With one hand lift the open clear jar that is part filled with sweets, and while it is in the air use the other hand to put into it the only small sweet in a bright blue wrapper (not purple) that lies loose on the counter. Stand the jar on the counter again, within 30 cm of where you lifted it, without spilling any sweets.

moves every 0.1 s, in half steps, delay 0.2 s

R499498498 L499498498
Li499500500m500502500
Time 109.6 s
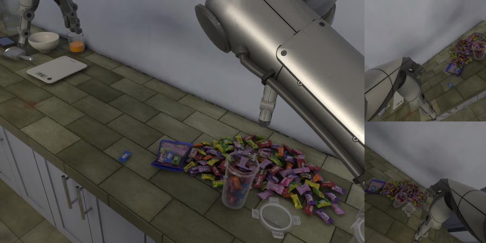C537 R543563350500600500560500580104t509490633i525612635m507613635r489613631e558552254 L437567409500600500440500420104t509510633i525388635m506387635r489387631e341554398

Li497500500m499521498r499511501
Li494500500m498547484r499545493
Li493500500m500557458r500563468
Lm501540455r501552444
Lm502516469r502523451
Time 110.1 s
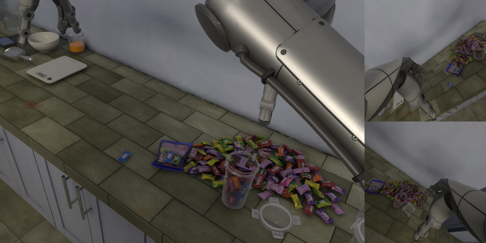C537 R543563350500600500560500580104t509490633i525612635m507613635r489613631e558552254 L437567409500600500440500420082t509510633i519388634m505437616r487434621e341554398

hold
Lm500501493r500499492
Lt500498501i499501500m500500495
R503510497504502502500 L506510501500506500500t501494501i500504501
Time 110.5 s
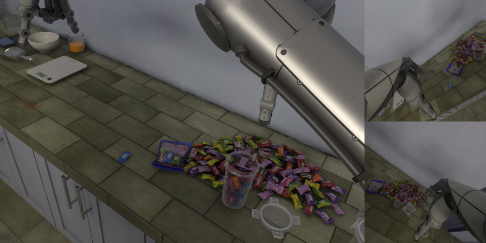C537 R543563350500600500560500580104t509490633i525612635m507613635r489613631e558552254 L437567409500600500440500420073t509510633i517389635m507453584r489457572e341554398

R507526499511504507500 L515528508500514500500t502491501i500506501
R515546503516508513500 L527550520500522500500t502490500i500507499
R521566506522512518500 L536568528502530499500i500504499
R524576506527512520500 L540580529502534499500i500503498
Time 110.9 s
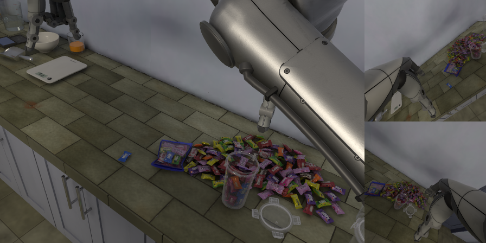C537 R544569351495600507562498578104t509490633i525612635m507613635r489613631e559557251 L440573411499600500433499426059t510501635i516399637m507453581r489456571e341558398

R524576506527512520500 L540584529502536499500t501498499i500505499
R524576506527514520500 L537584529502536499500t501495500i500508496
R521576506528514521500 L537584529500536497500t502491496i500510493
R519578507528514521500 L536584528500536497500t503490492i500509490
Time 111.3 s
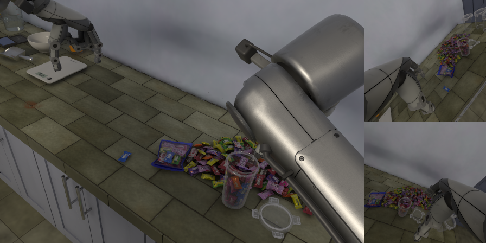C537 R548583354484596523569494572104t509490633i525612635m507613635r489613631e560568243 L448589417499600500417499444052t511497634i517405635m507453581r489456571e343567399

R520578509527514520500 L536584528502536499500t503490490i500509492
R520580509527512520500 L534586526502536499500t502491492i500504495
R519578510528512518500e481584471 L533588524502536499500t502492496i500504499
R517578512529514520500 L530588524502536499500t500499499i500504500
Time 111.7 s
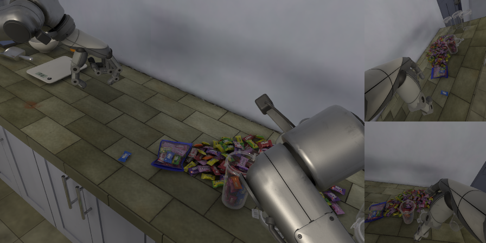C537 R553602357471584546578492562104t509490633i525612635m506613635r489613631e559589232 L457609424499600500404499471030t514482624i517419624m507453581r489456571e349580400

R519580513528514521500 L529588523499536498500t500501500i500503500
R517580514527514520500 L528588521499536498500t500501500
R517580514527514520500 L525590521502536499500t500498500
R516580516528514521500 L521592516502536499500t501496500
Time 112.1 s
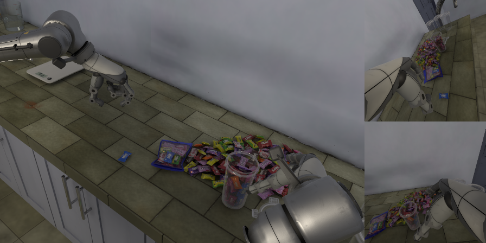C537 R557616360466570562584493554104t509490633i525612635m506613635r489613631e554603228 L463626429500600499400500495027t515481623i517422624m507453581r489456571e355587401

R512580518528514521500 L519592513502536499500
R508574519525514518500 L515586511502534499500t500498499i500502499m500500499
R505566519523512515500 L509578508502530499500t500499500i500501500
R502550519519510513500 L503560503502524499500i500499500
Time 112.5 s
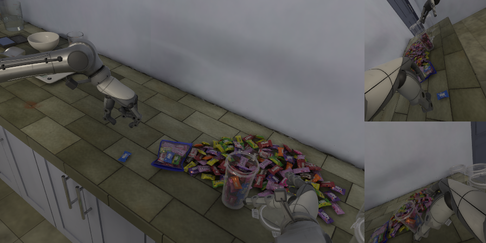C537 R560635365463549579590497544104t509490633i525612635m506613635r489613631e539631229 L468649433500600499403500525023t515477622i517423623m507453580r489456571e369598399

R497536518513508510500 L500542500503516500500i500499500
R495518512509506505500 L499524498503510500500m500500501
hold
L499498498500500500500
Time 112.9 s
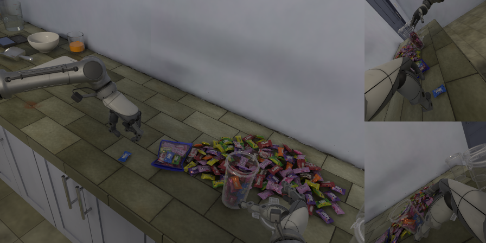C537 R560643369464538585592500539104t509490633i525612635m506613635r489613631e529642233 L469660434500600500408500538023t515476623i517422623m507453580r489456571e374603398

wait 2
L499498498
hold
R497496497 L497496497
hold
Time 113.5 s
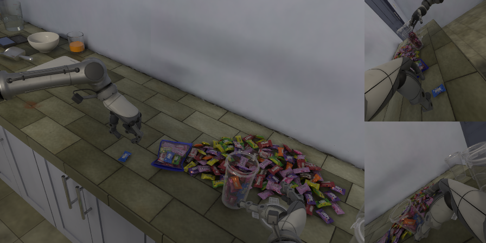C537 R560643369464537586592500538104t509490633i525612635m506613635r489613631e529643233 L469660434500600500408500538022t515476623i517422623m507453581r489456571e375603398

hold
hold
R488508526t500502501i500498501m500498500r500498500e497502528 L495514491e502502499
R478520552t501505501i500495501m500495500r500495500e486512556 L493532485
R469528572t501506500i500496500m500495500r500495500 L491548486
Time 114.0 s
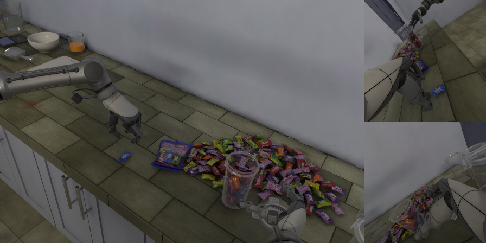C537 R560643370465537586592500538104t509490633i525612635m506613635r489613631e528643235 L469660434500600500408500538023t515476623i517422623m507453581r489456571e374603398

R464534579t501505500i500499499m500495500r500495500 L494554489
R469528570t501503500i500503498m500495500r500496500 L496548493
R475522554r500497500 L498538494
R482514535t500503500i500507498m500499500 L499524496
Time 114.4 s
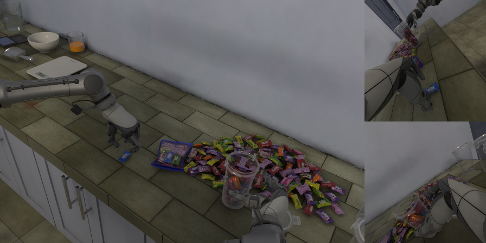C537 R553649385464537585592500539091t510497634i524603637m506606635r489607631e521647251 L468670432500600500408500538022t515476623i517422623m507453581r489456571e374608396

R489508522t500513501i500502500m500497500 L500512497
R496502508t500499500i501506498m500499500 L499504498
R498500501t499496499i501502498m500501500
Rt499494499i500500499m500501500
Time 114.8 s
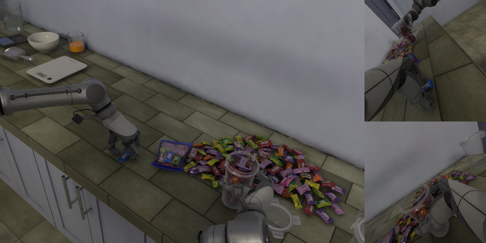C537 R550653393464537586592500539083t511505635i524605637m506603635r489605631e518648257 L468676431500600500408500538022t515476623i517422623m507453581r489456571e375610395

Ri500496500
Ri500497500
hold
hold
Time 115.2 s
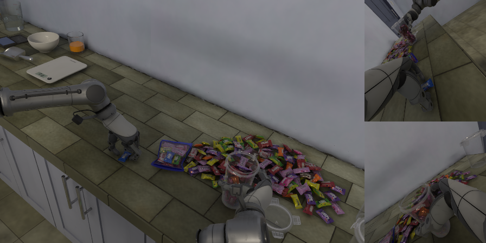C537 R550653393464537586592500538089t510499634i525604636m506604635r489605631e517649257 L467676431500600500408500538022t515476623i517422623m507453581r489456571e374610395

R499498496
hold
R500498497
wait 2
Rt501504500i500497500m500496500r500496500 Lt501496500i500503501
Rt501506500i500495500m500495500r500495500 Lt501495500i500504501
Ri500495500m500495500r500495500 Lt501495499i501505500
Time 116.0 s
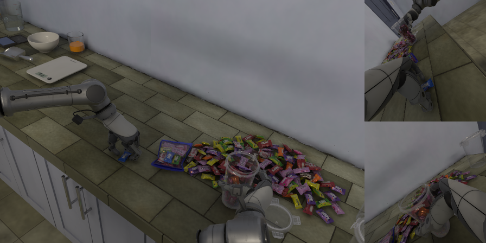C537 R550653393464537586592500538089t510499634i525604635m506604635r489605631e517649257 L467676431500600500408500538022t515476623i517422623m507453581r489456571e375610395

Rt501505500i500495500m500495500r500495500 Lt501495500i501506500
Rt501506500i500495500m500495500r500495500 Lt501495500i501506500
Ri500495500m500495500r500495500 Lt501496500i501505500
Rt500501500i500495500m500495500r500495500 Lt501495500i500505500
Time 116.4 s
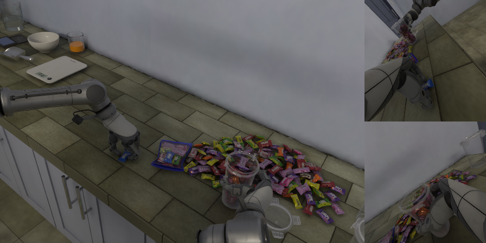C537 R550653393464537586592500538074t511506634i525597635m506596635r489597631e517649257 L468676431500600500408500538013t516470622i518429624m507453581r489456571e375610395

Ri500495500m501500500r500495500 Lt500498499i500502499m500500499
Rt500507500i500499500m500499500r500496500 Lt500495498i500505497m500500498r500500498
Rt501514500i500498500m500499500 Lt500496498m500500496r500500497
Rt501519499i500495500m500496499r500498500 Lt500495499r500500497
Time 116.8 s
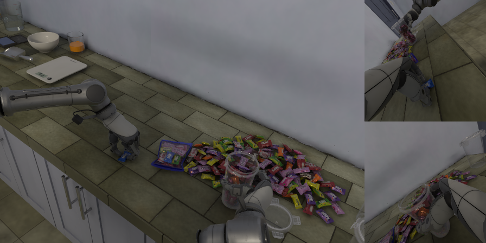C537 R550653393464537586592500538071t511506634i525592635m507594635r489592631e517649257 L468676431500600500408500538009t517467622i518431624m507453580r489456571e374610395

Rt501516499i499493500 Lm500500497r500500497
R500492497t501516499i499492500m500494499 L500496497t500494499i501505499m500500497r500500497
R500480497t501516499 L500488497t500493498i501506498m500500497r500500497
R499464498t501516499 L502472496t500492498i501507498m500500497r500499497
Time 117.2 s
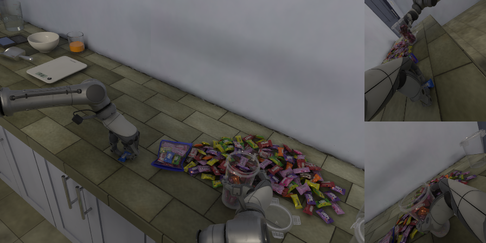C537 R550653393464537586592500538068t512509634i525593635m507594635r489593631e517649257 L467676431500600500408500538008t517467622i518432623m507453576r489456568e375610395

R499448498t501516499 L506452495t500492498i501508498m500500497
R499436498t501516499e529474504 L517430489t500491497i501508497m500500497r500499498
R499430498t501516499 L532414482t501491497i502509496m500499497r500499498
R500438497t500516499 L541408477500496500500t501491497r500499497
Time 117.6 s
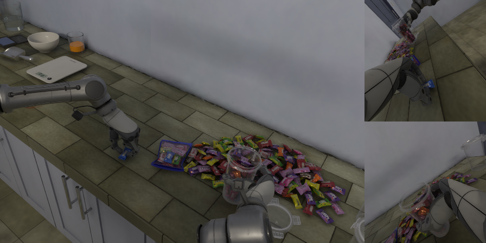C537 R550645393465537586592500538068t512509634i525593635m507594635r489593631e521646257 L469669431500600500408500538007t517466622i518433624m507453572r489455564e374606396

R500454497t500516499 L548410473500492500500t500491497m500499498r500499498
R499472498t500516499 L554414471500490500500t500491497e535460510
R499486498t500516499 L560418469500490500500t500491497r500499499
Rt500516499 L563420466500488500500t500491497
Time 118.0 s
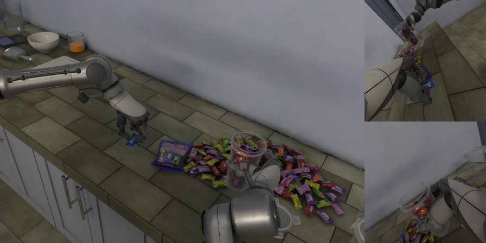C537 R550633393465537586592500538068t512509634i525593635m507594635r489593631e525642257 L478650426500600501406500535007t517466622i519433624m507452569r489454561e378598399

Rt500516499 L564424465499488498500t500491497
Rt500516499 L567430462499490498500t500491497
Rt500516499 L570434463500490500500t500491497m500500499
Rt500516499m500495500 L573436460500490500500t500491497
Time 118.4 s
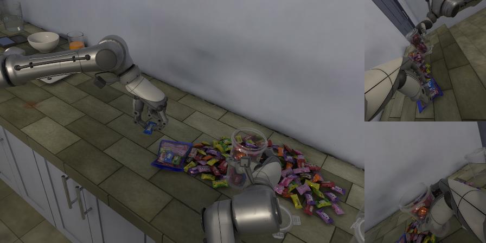C537 R550633393464537586592500538068t512509634i525593635m507594635r489593631e525642257 L492633420500600500404500526007t517466622i519433624m507452568r489453560e388591400

Rt500516499 L575438459502488499500t500491497
Rt500516499 L576444457502488499500t500491497
Rt500516499 L579448458502490499500t500491497
Rt500516499 L582454458502490499500t500491497e581464469
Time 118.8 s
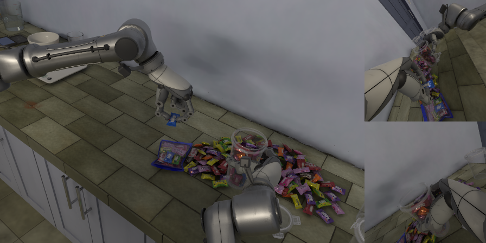C537 R550633393464537586592500538068t512509634i525593635m507594635r489593631e525642257 L509620412500600500402500518007t517466622i519433624m507452567r489453560e403584397

Rt500516499 L585460455502488499500t500491497e586464463
Rt500516499 L585468453502488499500t500491497e587472454
Rt500516499 L587476451500490497500t501491497e589474447
Rt499516499 L582488455502490499500t501491497
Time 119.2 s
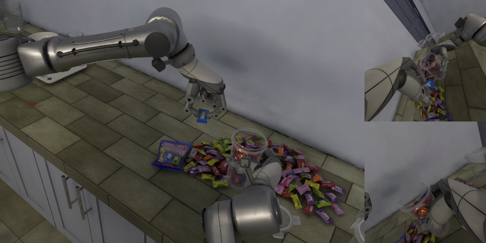C537 R551633393464537586592500538068t512509634i525593635m507594635r489593631e525642257 L527611403499600500401499510007t517466622i519433624m507452567r489453560e420576389

Rt499516499 L575496462502492499500
Rt499516499 L560502469502494499500
Rt499516499 L542508476
Rt499516499 L523506487
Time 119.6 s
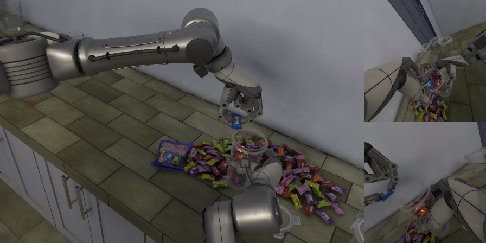C537 R551633393464537586592500538068t512509634i525593635m507594635r489593631e526642257 L545609394499600499400499504007t517466622i519433624m507452567r489453560e437572377

Rt499516499 L506502495
Rt499516499
Rt499516499
Rt499516499i500493500
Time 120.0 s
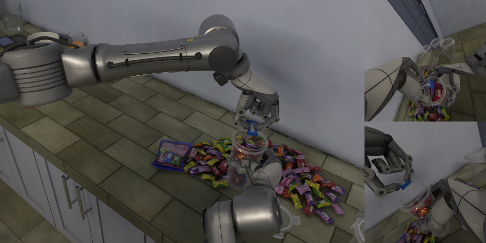C537 R551633393464537586592500538068t512509634i525593635m507594635r489593631e526642257 L550610392499600500400499503007t517466622i519433624m507452567r489453560e441572374

Rt499516499
Rt499516499
R494496499t499516499
Rt499516499 L492496499
Rt499516499
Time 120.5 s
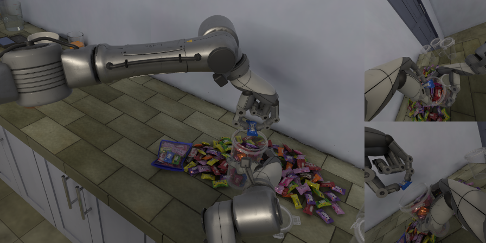C537 R551633393464537586592500538068t512509634i525593635m507594635r489593631e526642257 L550610392500600500400500503007t517466622i519433624m507452567r489453560e440572374

Rt499516499
R497498500t499516499 L496498498
Rt499516499 L497502497
Rt499516499 L495516494
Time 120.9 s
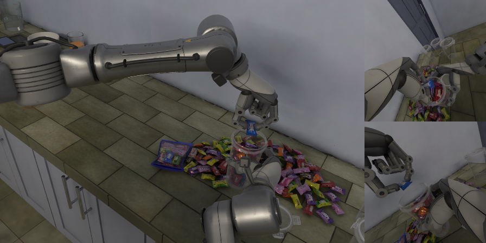C537 R550633393464537586592500538068t512509634i525593635m507594635r489593631e525642257 L550610392500600500400500503007t517466622i519433624m507452567r489453560e440572374

R497496500t498516499 L492530494
Rt498516499 L492530494
Rt498516499 L495522494
Rt498516499 L496510495
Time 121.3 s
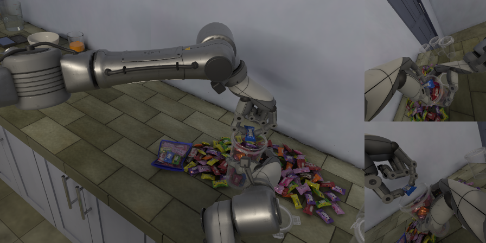C537 R550633393464537586592500538068t512509634i525593635m507594635r489593631e525642257 L550616391499600500400499503007t517466622i519433624m507452567r489453560e439575375

Rt498516499
Rt498516499
Rt498516499
Rt498516499 Lt501493498i501506498
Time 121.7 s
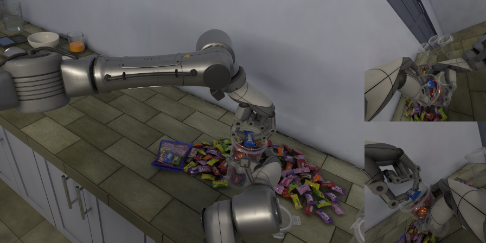C537 R550633393464537586592500538068t512509634i525593635m507594635r489593631e525642257 L550617391500600500400500503007t517466622i519433624m507452567r489453560e439576375

Rt498516499 Lt500498499i500502499
Rt498516499 Lt500501500i500499500
Rt498516499
Rt498516499 Lt500501500i500499500
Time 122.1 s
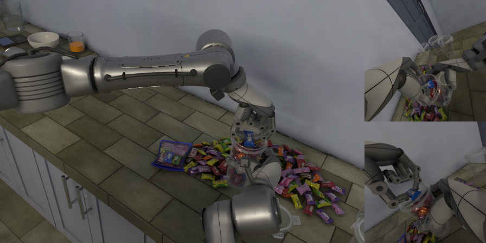C537 R550633393464537586592500538068t512509634i525593635m507594635r489593631e525642257 L550617391500600500400500503007t517466622i519433624m507452567r489453560e439576375

Rt498516499 Lt500502500i500498500
Rt498516499 Lt499504500i499497500m500501502r500501502
Rt498516499 Lt499507500i499494500m500501506r500502505
Rt498516499 Li499494500m500502508r500501506
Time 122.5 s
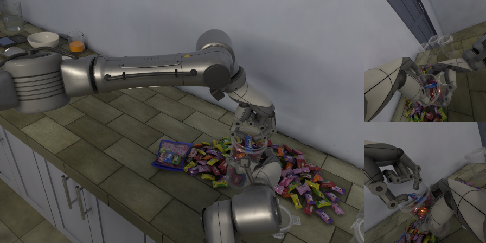C537 R550633393464537586592500538068t512509634i525593635m507594635r489593631e525642257 L550617391500600500400500503010t517467622i519431624m507452567r489453560e439576375

Rt498516499 Lm500501508r500501506
Rt498516499 Lm500500506r500501505
Rt498516499 Lm500499504r500502504
Rt498516499 Lr500501503
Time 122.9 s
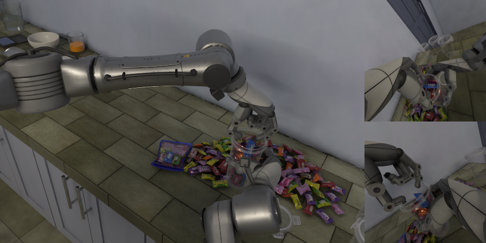C537 R550633393464537586592500538068t512509634i525593635m507594635r489593631e525642257 L550617391500600500400500503018t516474622i518425624m507454578r489455568e439576375

Rt498516499
Rt498516499 Lm500500501
Rt498516499
Rt497516499
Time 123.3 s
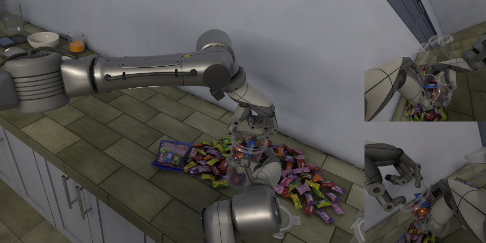C537 R550633393464537586592500538068t512509634i525593635m507594635r489593631e525642257 L550617391500600500400500503019t516474622i518424624m507453580r489456571e439576375

R497498500t497516499 L493494498
R497506500t497516499 L486474499
R496516498t497516499 L476452499
R496532498t497516499 L453444500
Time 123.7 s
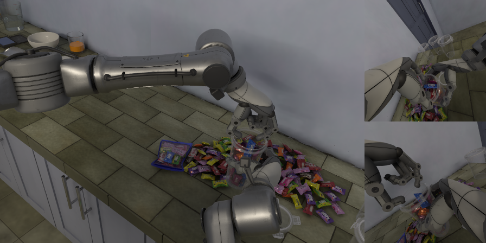C537 R550633393464537586592500538068t512509634i525593635m507594635r489593631e525642257 L549615391499600500400499503019t516474622i518424624m507453580r489456571e438576376

R496546498t497516499 L430450501e440488553
R496556501t497516499 L417466504
R497558500t497516499 L410480504
R499550498t497516499 L409490503
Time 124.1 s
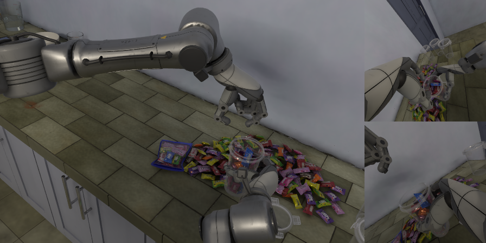C537 R550641393464537586592500539068t512509634i525593635m507594635r489593631e522645257 L539606391500600501400500503019t516474622i518424624m507453580r489456571e430574384

R499534498t497516499 L412496500
R497522500t497516499 L426500499
R496512498t497516499 L446502501
R499506498t497516499 L472500500
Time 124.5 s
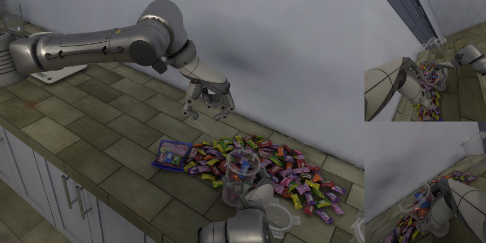C537 R550652393464537586592500539068t512509634i525593635m507594635r489593631e517648257 L519605391501600501400501503019t516474622i518424624m507453580r489456571e408577396

Rt497516499 L489500499
Rt497516499
Rt497516499
Rt497516499
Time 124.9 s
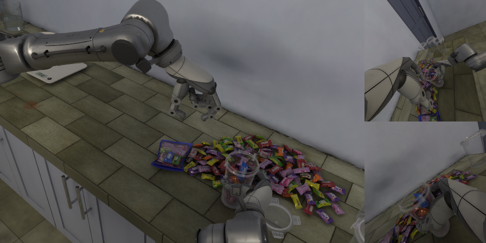C537 R550653393464537586592500538068t512509634i525593635m507594635r489593631e517649257 L515605391500600500400500503019t516474622i518424624m507453580r489456571e405578397

Rt497516499
Rt497516499 L502498499
Rt497516499
Rt497516499
Rt497516499
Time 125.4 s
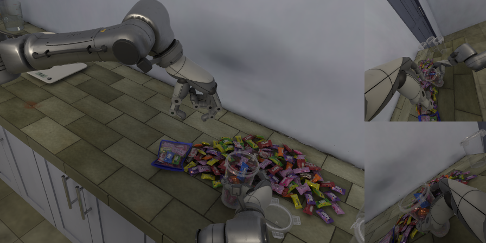C537 R550653393464537586592500538068t512509634i525593635m507594635r489593631e517649257 L516605391500600500400500503019t516474622i518424624m507453580r489456571e406578396

Rt497516499
Rt497516499
Rt498508500i500496500m500497500r500499500
Rt500501500i500499500m500499500r500499500
Rt500499500i500501500m500501500r500501500
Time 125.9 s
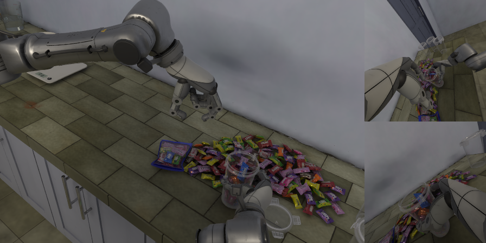C537 R550653393464537586592500538068t512509634i525593635m507594635r489593631e517649257 L516605391500600500400500503019t516474622i518424624m507453580r489456571e406578397

hold
Ri500502500m500502500r500502500
Rt500499500m500502500r500502500
Rt499495500i500505500m500505500r500505500
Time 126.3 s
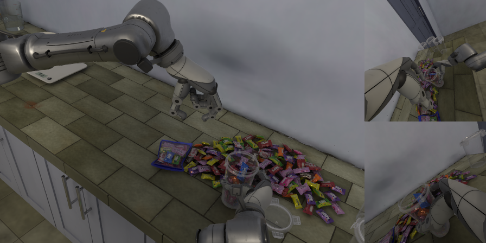C537 R550653393464537586592500538072t511507634i525594635m507595635r489594631e517649257 L516605391500600500400500503019t516474622i518424624m507453580r489456571e406578397

Rt499492500i500508500m500508500r500508500
Rt499491500i500510500m500509500r500510500
hold
Rm500502500
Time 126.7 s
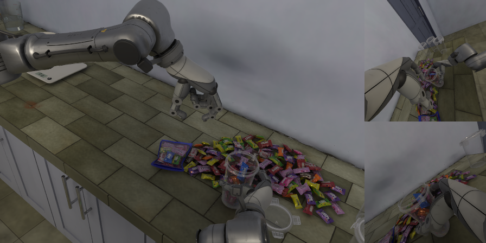C537 R550653393464537586592500538088t510499634i525603636m507604635r489603631e517649257 L516605391500600500400500503019t516474622i518424624m507453580r489456571e406578397

hold
R503492487
R510484468e525490471
R519474445
R527460426
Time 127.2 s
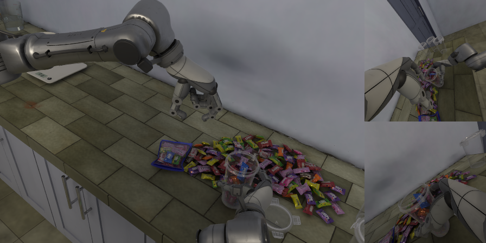C537 R551652392464537586592500538094t510496634i525606635m507606635r489606631e517649256 L516605391500600500400500503019t516474622i518424624m507453580r489456571e406578397

R532452416
R532448416
R527452426
R520460442
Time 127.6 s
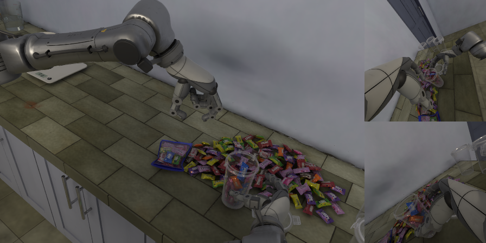C537 R557644375465537586593500538094t510496634i525606635m507606635r489606631e528644237 L516605391500600500400500503019t516474622i518424624m507453580r489456571e406578397

R512472464
L497498500
hold
R497498500
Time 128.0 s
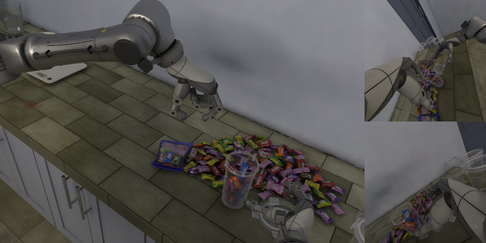C537 R562637365465537586592500538094t510496634i525606635m507606635r489606631e532639229 L516605391500600500400500503019t516474622i518424624m507453580r489456571e406578397

hold
hold
hold
hold
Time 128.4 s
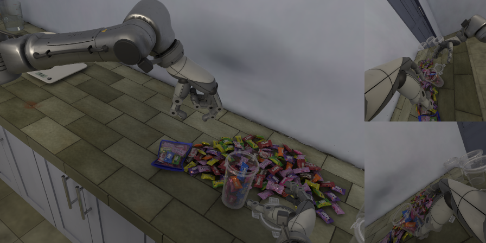C537 R562637365464537586592500538094t510496634i525606635m507606635r489606631e532639229 L516605391500600500400500503019t516474622i518424624m507453580r489456571e406578396

hold
hold
hold
hold
